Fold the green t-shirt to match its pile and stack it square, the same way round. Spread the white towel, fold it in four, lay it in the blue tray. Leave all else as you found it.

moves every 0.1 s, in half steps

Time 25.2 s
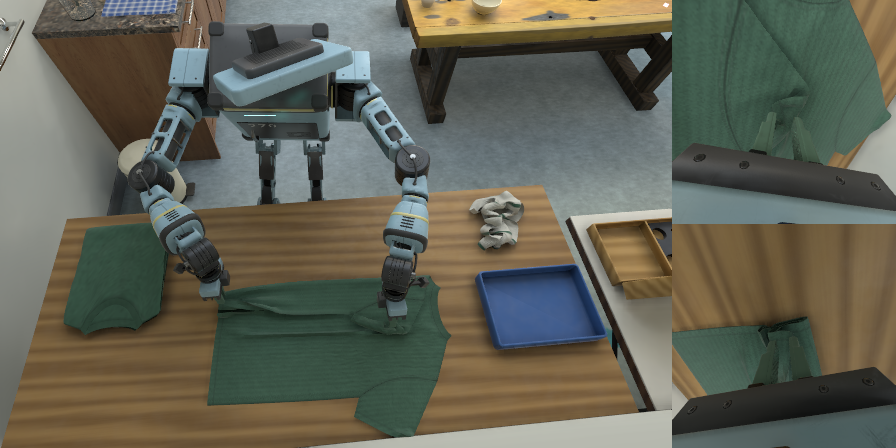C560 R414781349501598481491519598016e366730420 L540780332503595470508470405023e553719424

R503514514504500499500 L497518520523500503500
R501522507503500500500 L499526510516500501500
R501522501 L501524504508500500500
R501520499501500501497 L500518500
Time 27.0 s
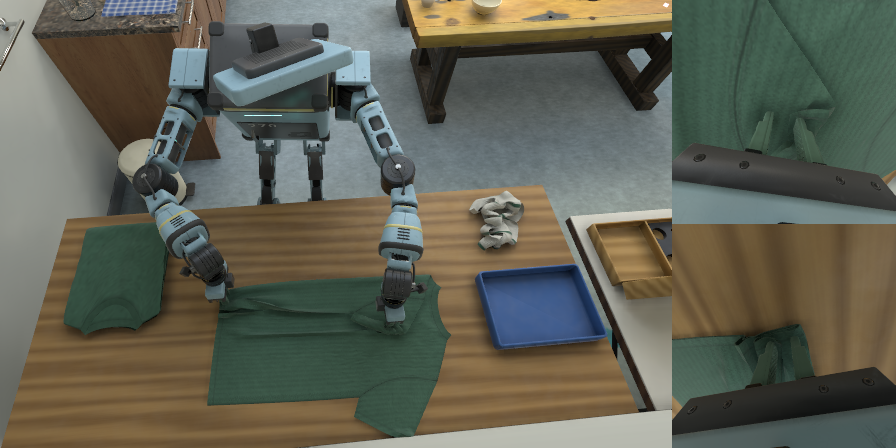C560 R414791352501599486491514599021e367735421 L540789336501599486509486401029e544724420

R499502510508500500510 L499506510508500500509
R499502510507500501500 L500504511506500500500
R500504508506500500508 L500506511506500500508
R500504508506500500500 L502506510
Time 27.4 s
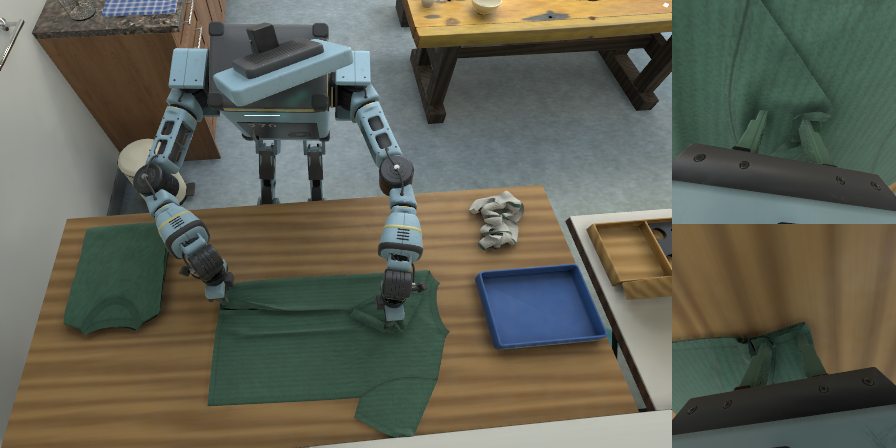C560 R414791353501599490491510599037e368735420 L540789338501599490509490401045e543724419

R499504510504500501509e496494499 L499506510503500500509
R500502511504500501500 L499504510503500500500
R499502510503500500508 L502504510503500500508
R497502509503500500500 L502506510503500500500
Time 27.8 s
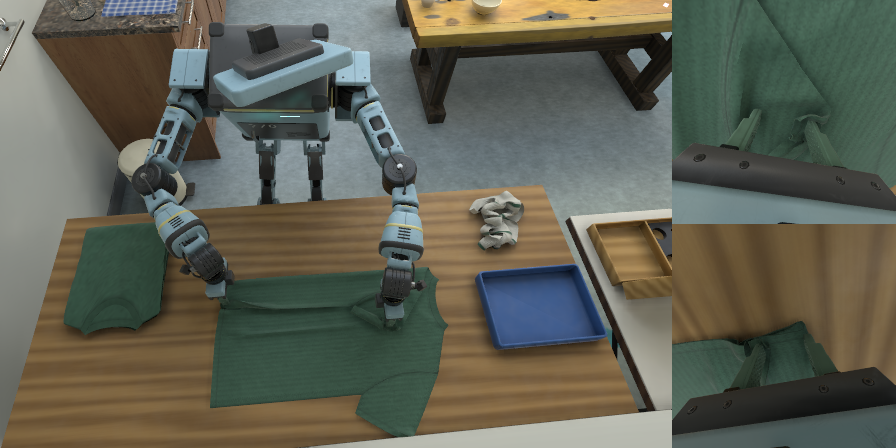C560 R414791355501600493491507599053e367734420 L539789340501600492509492401061e545724420

R497502509503500500508 L500506511503500500509e509492503
R500500508 L500504511
R500500508501500501508 L502506510503500500508
R500502508 L502504510
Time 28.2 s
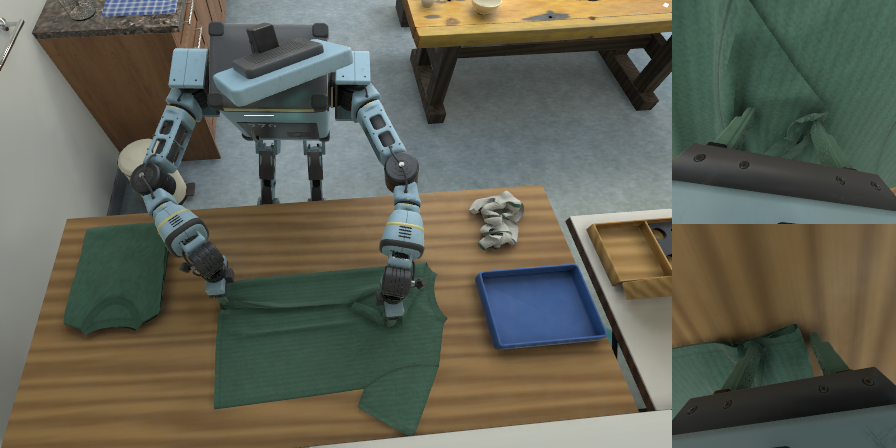C560 R414791358500600494491506599069e366735421 L539789342501600494509494401078e547722421

R500502508503500500508 L499504510501500501508
R499500510 L499504510
R500500508500500500508 L499504510501500499509
R500502508 L500504511
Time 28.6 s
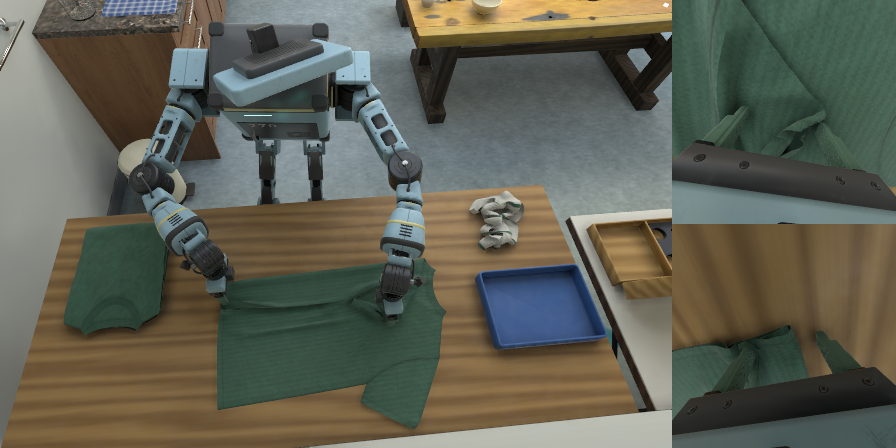C560 R414791360500600495491505599085e364735421 L539789344501600495509495401094e549722422

R499502507503500500508 L500504508500500500508
R500500506 L500504506
hold
R500502500500500500500 L501504501500500500500
hold
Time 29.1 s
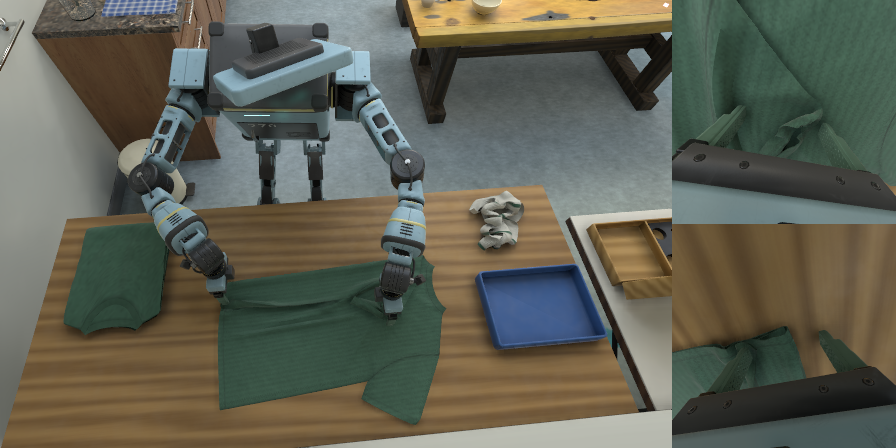C560 R414792360500600496491504600093e364735422 L539789345500600495509495400102e551722423

hold
R500500500
hold
R500492500 L501494501
R500484500 L501482504500500500500
R500472500 L503466508
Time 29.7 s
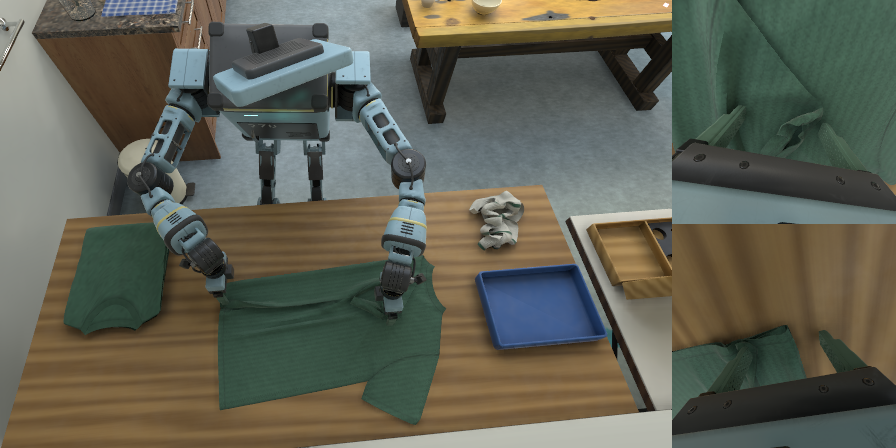C560 R413790360500600496491504600093e364734421 L539788345501600496509496400102e552721423

R500466500503500500481 L502458516503500500477
R501470499 L502466533
R503482497503500500471 L502478547504500501468
R504490496503500500500 L505490552504500501500
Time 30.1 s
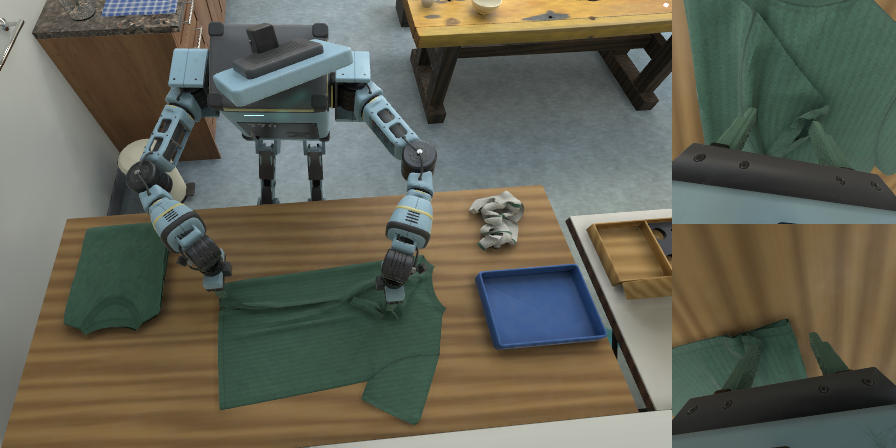C560 R414784360500600497491503600062e364732421 L540780352500600497509497400067e560717427

R506492494503500500486 L502494552503500500480e544488529
R504496493503500500500 L501496554503500500500e543484533
R503498494503500500488 L501498554504500501486
R504500496 L501500554
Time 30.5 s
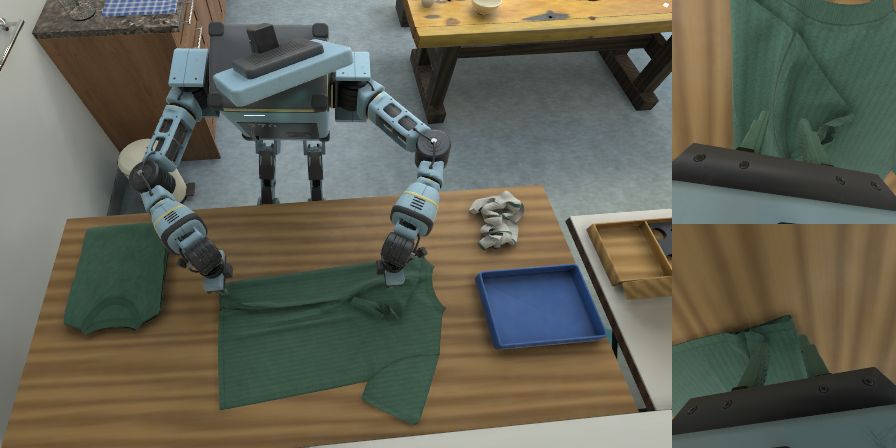C560 R415783359500600500491500600036e367730420 L540779364500600499509499400036e569714435

R504504496500500500489 L499504552503500500489
R504506496 L498508551
R504508496500500500489 L499514550500500500489
R504516496 L500526540
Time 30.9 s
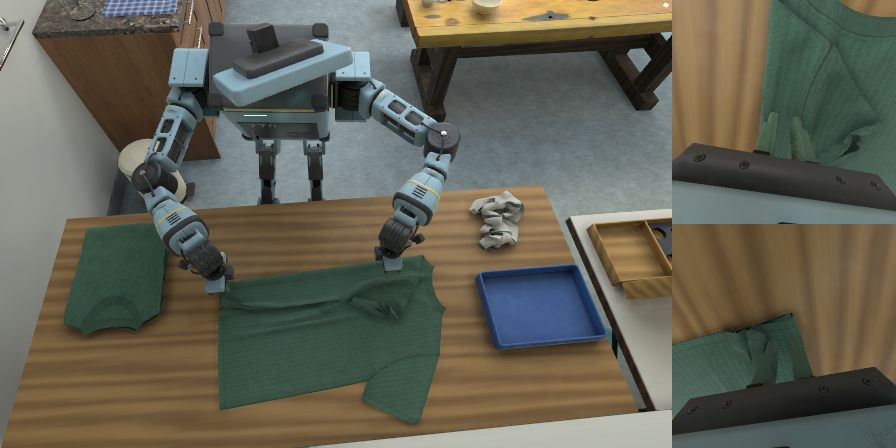C560 R416784358500600500491500600014e369731419 L540781375501600500509500400014e577715442

R503526497 L500534528
R500526497 L500530514
R499520499 L499522504
R500518500 L497518500
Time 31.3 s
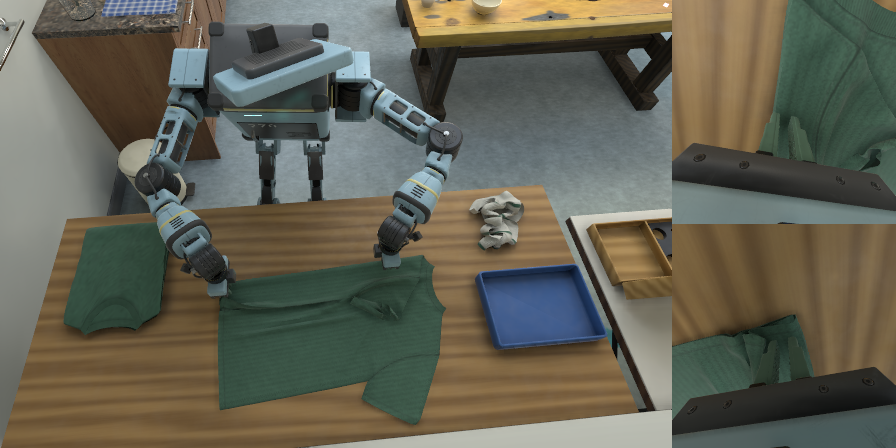C560 R416789357500600500491500600014e370733419 L540787379500600500509500400014e578717444

R500520500 L500518500
R500516500 L500514500
R500510500 L500510500
R500506500 L500508500
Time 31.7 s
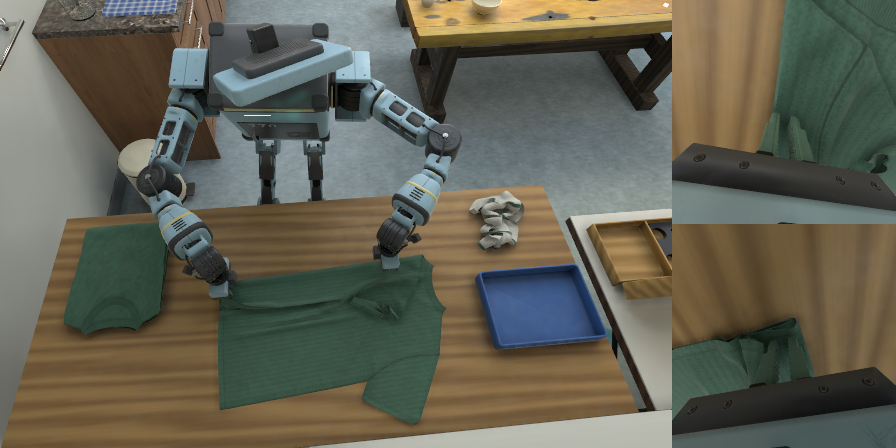C560 R416792357500600500491500600014e370735420 L539790379500600500509500400014e578718444

hold
hold
R499504507 L500506506
R497504517 L500506514e506494506
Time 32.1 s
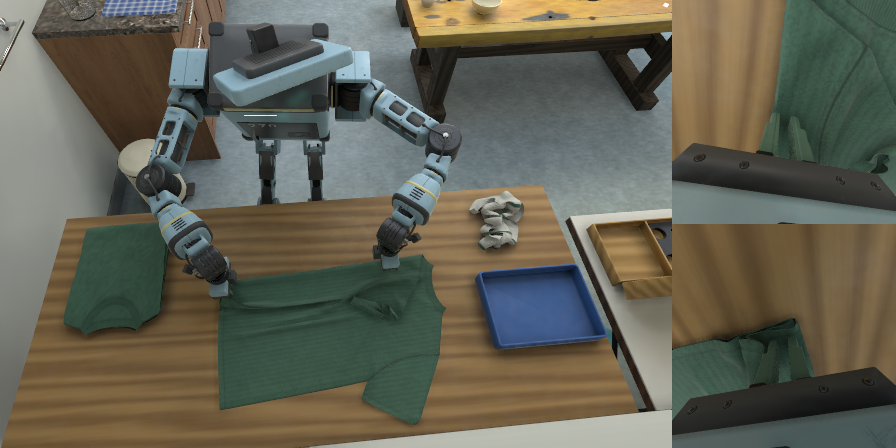C560 R416792358500600499491501600014e370735420 L539790380500600500509500400014e578718444

R497504528 L499506524
R496504538501500501500e468502510 L498506531
R496504541 L499506535
R495504542 L499506535
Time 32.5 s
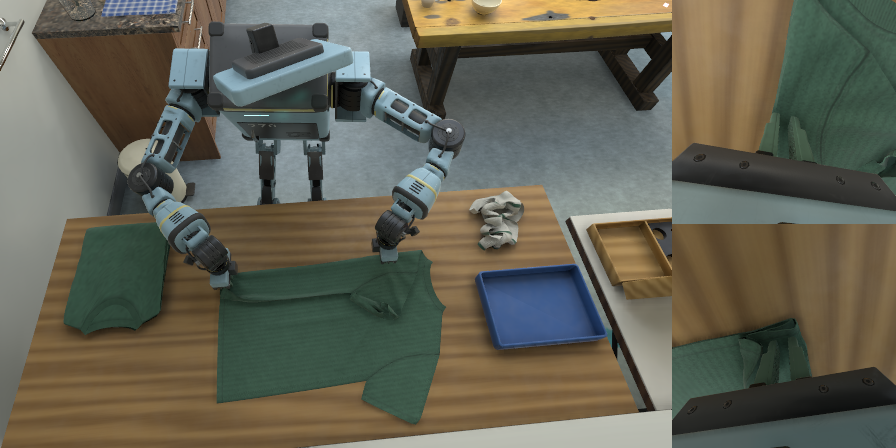C560 R415792365500600499491501600014e363736422 L539790385500600499509499400014e581717447

R495504542 L499506535
R495504542 L499506535
R495504542 L499506535
R495504542 L498506537
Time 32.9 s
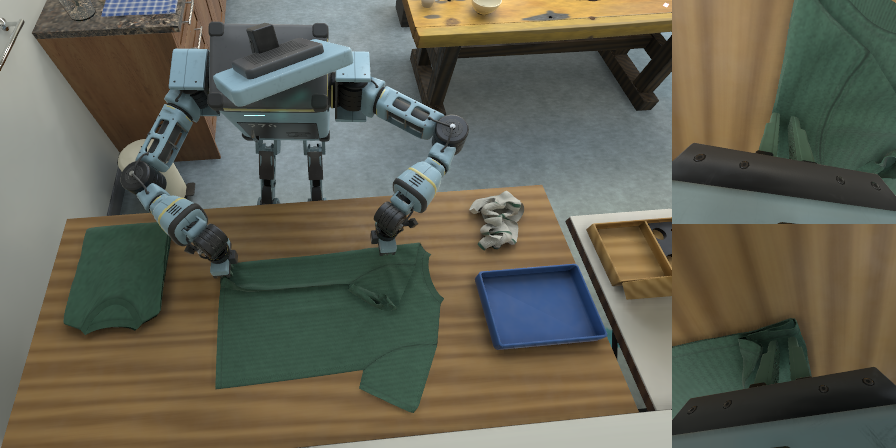C560 R414792374500600499491501600014e357737425 L538790392500600499509499400014e584717452

R496504541 L498506537
R496504541 L499506535
R495506542 L499506535
R495506542 L498506537
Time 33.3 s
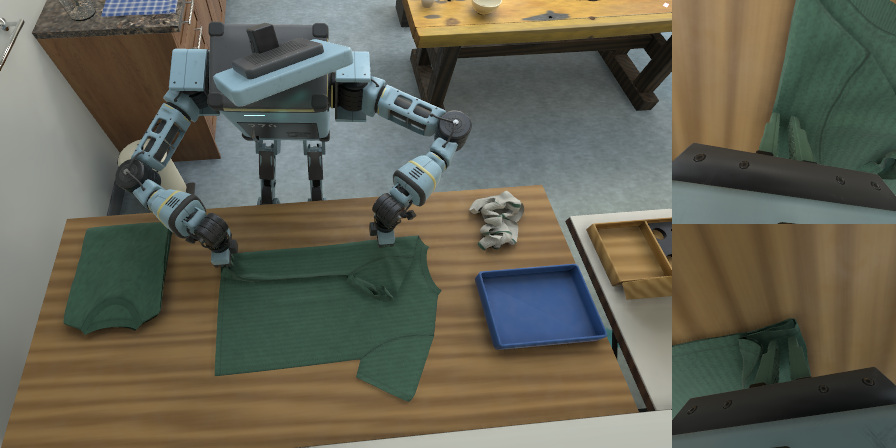C560 R414792384500600499491501600014e351739428 L538790400500600499509499400014e587718456

R495504542501500501500 L499506535
R495506542 L498506534
R495506542 L498506534
R496506544e479500513 L498506537
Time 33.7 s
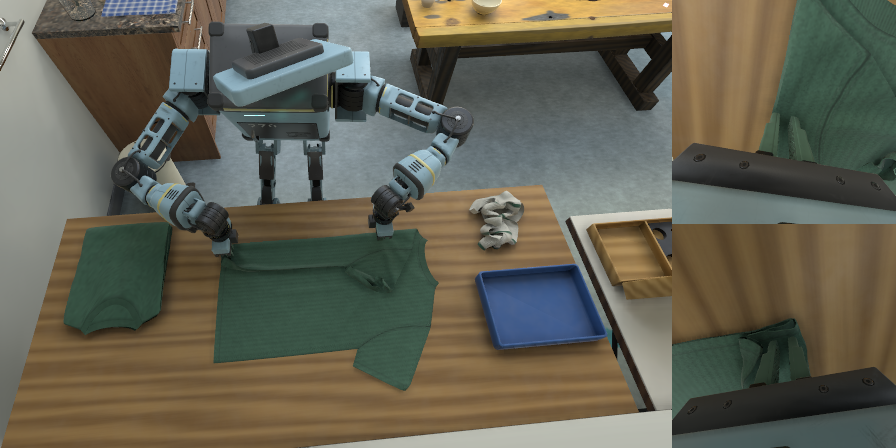C560 R413792391500600499491501600014e347740431 L537790406500600499509499400014e589718460

R496506544 L498506537
R496506541 L498506534
R496506533 L499506527
R497506523 L500506517
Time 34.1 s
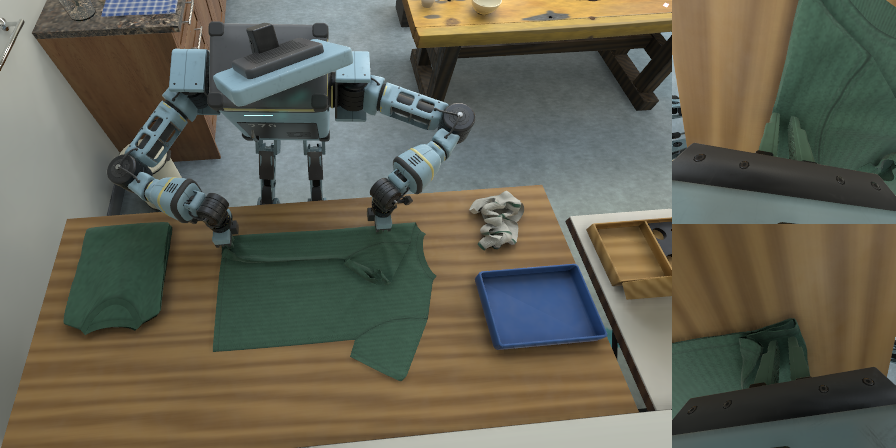C560 R412792400500600499491501600014e343740433 L536790412500600499509499400014e591718464

L502506510
L500506506
hold
hold
R497500503 L501498501
